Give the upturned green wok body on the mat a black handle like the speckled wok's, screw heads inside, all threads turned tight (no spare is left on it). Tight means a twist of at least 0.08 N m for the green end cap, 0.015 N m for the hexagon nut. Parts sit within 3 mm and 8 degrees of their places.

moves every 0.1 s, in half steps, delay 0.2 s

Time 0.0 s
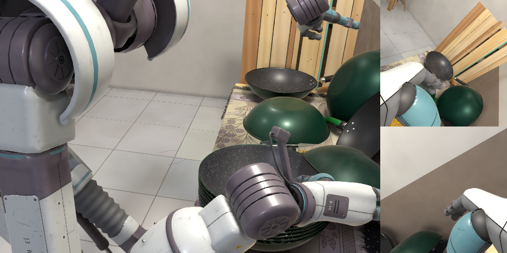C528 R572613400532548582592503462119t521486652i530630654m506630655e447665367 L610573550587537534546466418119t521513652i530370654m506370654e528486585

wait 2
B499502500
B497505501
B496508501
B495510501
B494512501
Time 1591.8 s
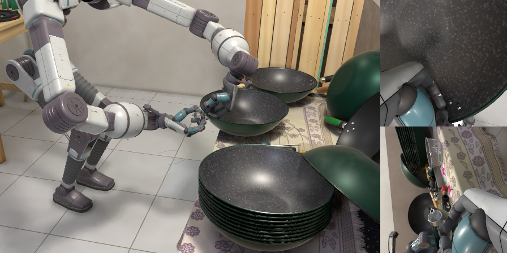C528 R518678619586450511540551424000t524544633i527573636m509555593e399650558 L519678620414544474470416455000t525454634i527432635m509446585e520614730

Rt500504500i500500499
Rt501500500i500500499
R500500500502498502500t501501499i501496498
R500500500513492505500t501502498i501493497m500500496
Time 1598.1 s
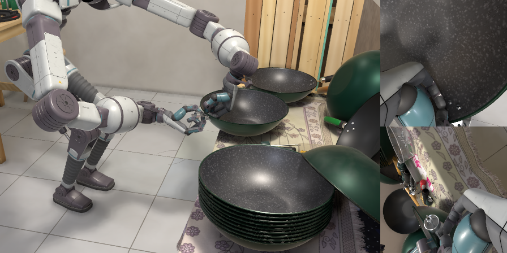C528 R518678619589456509543580457000t524547633i527570636m509556579e393642549 L519678620414544474470416455000t524454634i527432635m509446585e520614730

R498498500531484510500
R498498498520490506500
R498498500507496503500
hold
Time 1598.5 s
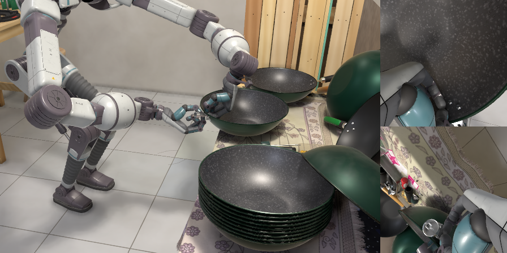C528 R518678620591460509541589482000t524547633i527570636m509556579e389637544 L519678620414544474470416455000t524454634i527432635m509446585e520614730

hold
R500500498t501505498i501495498
Rt500502499i500498499
Rt500499500i500501500
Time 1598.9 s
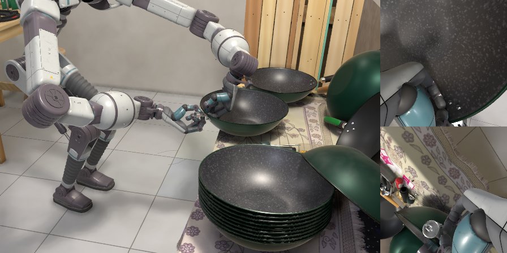C528 R518678620591460509541590484000t524547633i527570636m509556579e389637544 L519678620414544474470416455000t524454634i527432635m509446585e520614730

hold
Rt500498500i500501500
R500500500t500498500i500502500m500500501
Rt500497500i499503500m500499507
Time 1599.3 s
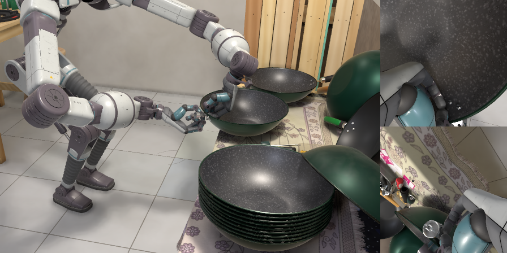C528 R518678619591460510541590484000t524546633i527571636m509556579e389637544 L519678620414544474470416455000t524454634i527432635m509446585e520614730

Rm500500507
Rm500500507
Rm500500507
R500500500498500500500m500500503
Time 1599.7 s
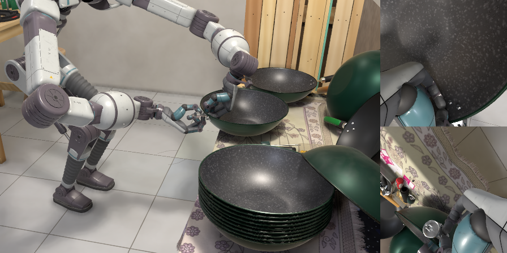C528 R518678619591460510541590484000t524544633i527573636m509555586e389637544 L519678620414544474470416455000t524454634i527432635m509446585e520614730

R500502500485506497500m500500503
R500502500474512491500m500500502
R500502500467516488500
R498502500467518488500m500500502
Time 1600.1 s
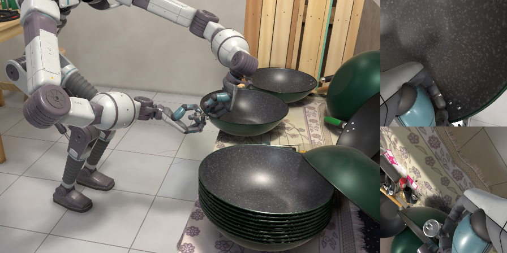C528 R518678619591459510542586473000t524544633i527574636m509555590e391639545 L519678620414544474470416455000t524454634i527432635m509446585e520614730

R500502500467518488500
R502502500467516488500e524522528
R502502500467518488500
R502500500467518488500
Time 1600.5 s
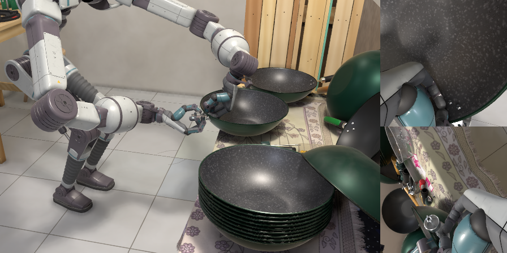C528 R517678619588454510544572447000t524544633i527574636m509555592e395644551 L519678620414544474470416455000t524454634i527432635m509446585e520614730

R502502502467518490500
R502502500469516490500
R502500502482510493500
hold
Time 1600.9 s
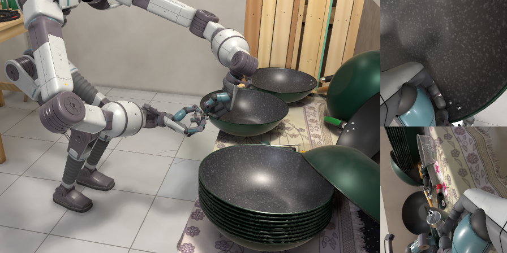C528 R518678619586450511540553426000t524544633i527574636m509555592e399649557 L519678620414544474470416455000t524454634i527432635m509446585e520614730

hold
R500500500500500500500
Rt500501500i500497499
Rt500505500i501494499
R500500498
Ri500500499
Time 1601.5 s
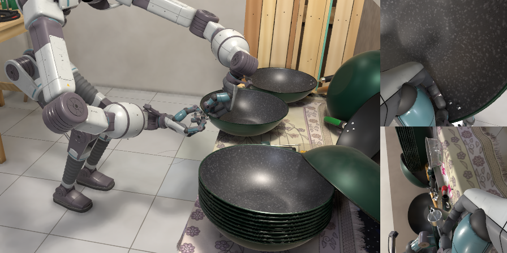C528 R518678619586450511540551424000t524544633i527572636m509555592e399650558 L519678620414544474470416455000t524454634i527432635m509446585e520614730

Rt500503500i500501499
Rt501501499i501497498
Rt501502498i501494498m500499497
Rt501504497i501491497m500499496
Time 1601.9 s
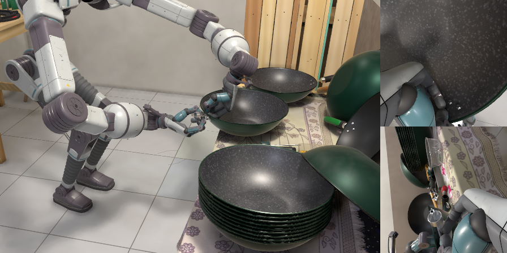C528 R518678619586450511540551424000t524548633i527571635m509555592e399650558 L519678620414544474470416455000t524454634i527432635m509446585e520614730

Rt501505497
Rt501506497m500500496
Rm500500496
Rm500500496
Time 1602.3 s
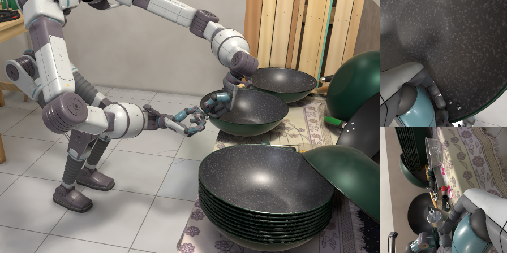C528 R518678619586450511540551424000t524547633i527570636m509554588e399650558 L519678620414544474470416455000t524454634i527432635m509446585e520614730

R500500502502498500500m500500496
R498498502513492504500
R498498502526486509500m500500496
R498498502533484512500e486476472
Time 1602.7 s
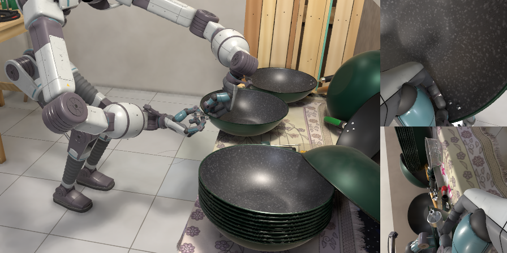C528 R518678619586450511541554427000t524547633i527570636m509554583e398649557 L519678620414544474470416455000t524454634i527432635m509446585e520614730

R498498502535484511500
R498498502533484512500m500501498
R498498500533484512500
R498498500533482512500
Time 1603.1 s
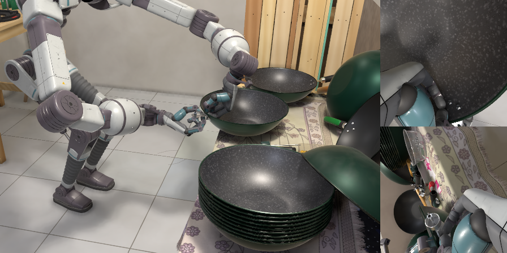C528 R518678619588454509543574448000t525547633i527570636m509554580e395645551 L519678620414544474470416455000t524454634i527432635m509446585e520614730

R498498500533482512500
R498498500533484510500
R498498500531484510500
R498498500520490506500
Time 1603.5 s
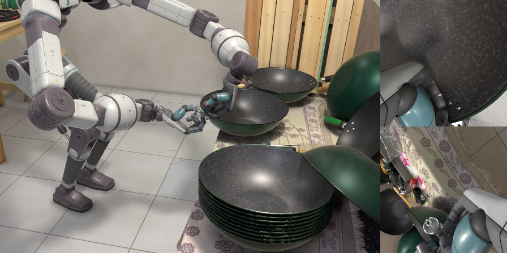C528 R518678619590458509542586471000t524547633i527570636m509555579e390639546 L519678620414544474470416455000t524454634i527432635m509446585e520614730

R498498500507496503500e500488492
R500500500
hold
Rt500504497i501495497
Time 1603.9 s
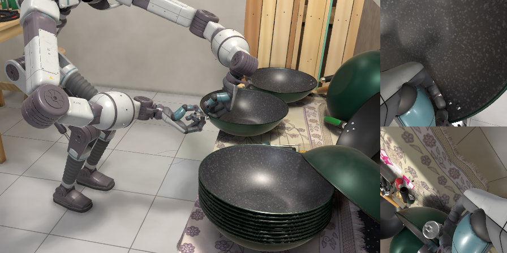C528 R518678620591460509541590484000t525548633i527570636m509555579e389637544 L519678620414544474470416455000t524454634i527432635m509446585e520614730

Rt500501499i500498499
Rt500499500i500501500
hold
Rt500498500i500502500
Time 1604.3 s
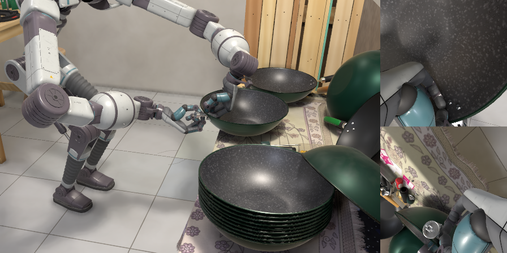C528 R518678619591460510541590484000t524547633i527570636m509555579e389637544 L519678620414544474470416455000t524454634i527432635m509446585e520614730

hold
Rt500497500i500503500m500499504
Rm500499508
Rm500498509
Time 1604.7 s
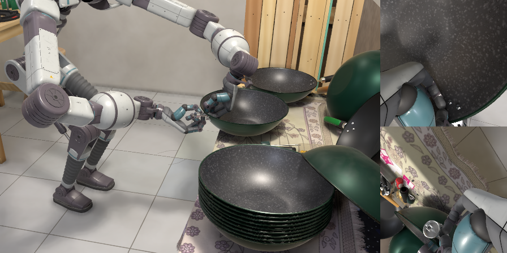C528 R518678619591460510541590484000t524545633i527572636m509555580e389637544 L519678620414544474470416455000t524454634i527432635m509446585e520614730

Ri500500499m500500508
R500500500498500498500m500501506
R500502500485506495500
R498502498472514491500m500500503
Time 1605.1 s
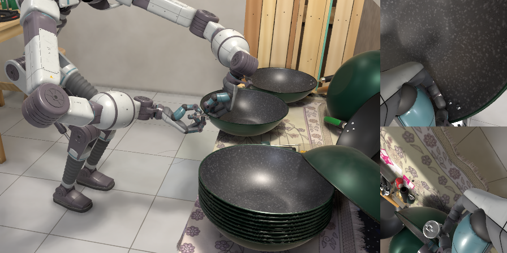C528 R518678619591460510541590483000t524544633i527573635m509554590e389637544 L519678620414544474470416455000t524454634i527432635m509446585e520614730

R498502500467516490500
R498502500467516490500
R500502500467518488500
R502500500467518488500
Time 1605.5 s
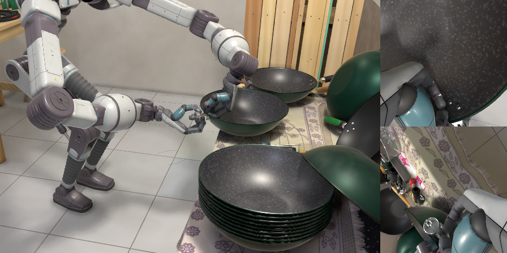C528 R517678619590457510543580459000t524544633i527573635m509554593e392642548 L519678620414544474470416455000t524454634i527432635m509446585e520614730

R502502500467518488500e524524528
R502502500467516488500
R504500501467516488500
R502500502469516490500
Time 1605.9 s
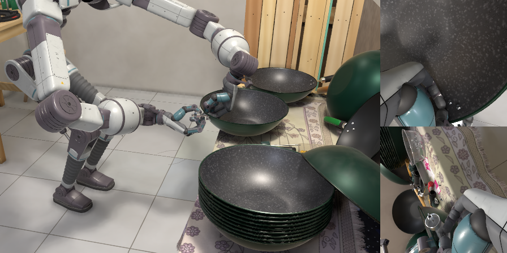C528 R517678619587452511543563435000t524544633i527573635m509554593e397647554 L519678620414544474470416455000t524454634i527432635m509446585e520614730

R502500500482510493500
R500500500495504497500
R500500500
hold
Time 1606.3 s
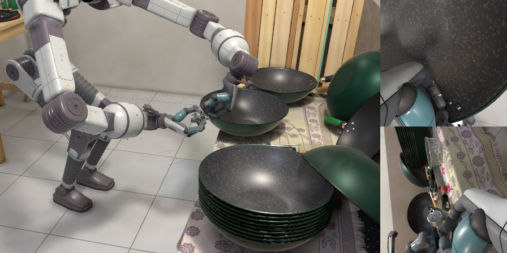C528 R518678619586450511540551424000t524544633i527573635m509554593e399650557 L519678620414544474470416455000t524454634i527432635m509446585e520614730

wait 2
Rt500503500i500497500
Rt500505500i500496500
Ri500496500
Rt500504500i500501500
Rt500499500i500499499
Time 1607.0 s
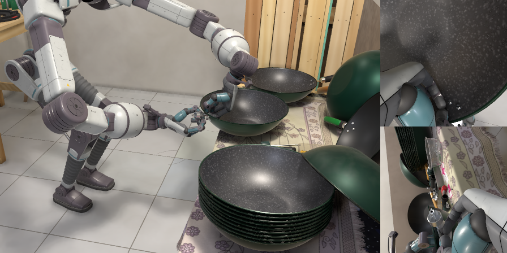C528 R518678619586450511540551424000t524547633i527571636m509554593e399650558 L519678620414544474470416455000t524454634i527432635m509446585e520614730

Rt500502498i501496498m500500498
Rt500504497i501493497m500499496
Rt501505497
Rt501506497i501493497m500500496
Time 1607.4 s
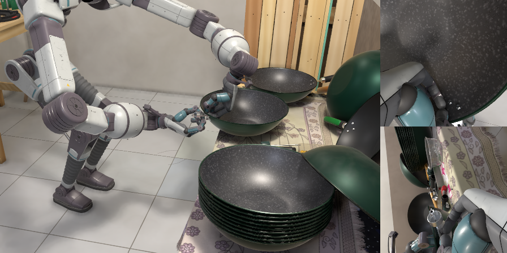C528 R518678619586450511540551424000t524547633i527571635m509553590e399650558 L519678620414544474470416455000t524454634i527432635m509446585e520614730

Rm500500496
Rm500500496
Rm500500496
R500498502507496503500
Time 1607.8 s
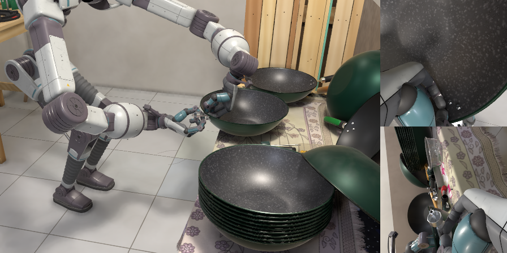C528 R518678619586450511540551424000t524547633i527571636m509553586e399650558 L519678620414544474470416455000t524454634i527432635m509446585e520614730

R500498502520490506500m500500496
R498498502531486510500
R498498502533484512500m500501497e486476472
R498498502533484512500
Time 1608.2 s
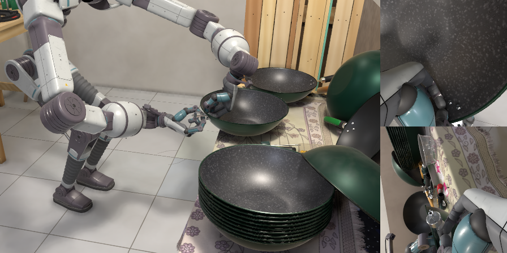C528 R518678619587452510542565437000t524547633i527571636m509553581e397648555 L519678620414544474470416455000t524454634i527432635m509446585e520614730

R498498500533484510500
R498498500535482509500m500501498
R498498500533482512500
R498498500533484512500
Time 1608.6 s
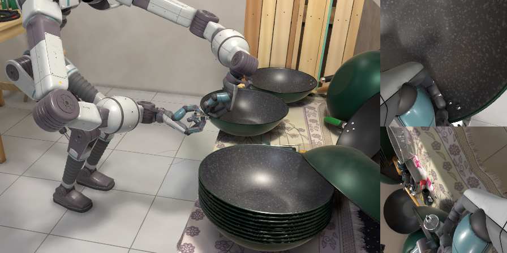C528 R518678620589456509544581461000t524548633i527570636m509555579e393643549 L519678620414544474470416455000t524454634i527432635m509446585e520614730

R498498500533484512500
R498498498524486509500
R498498498511492504500
hold
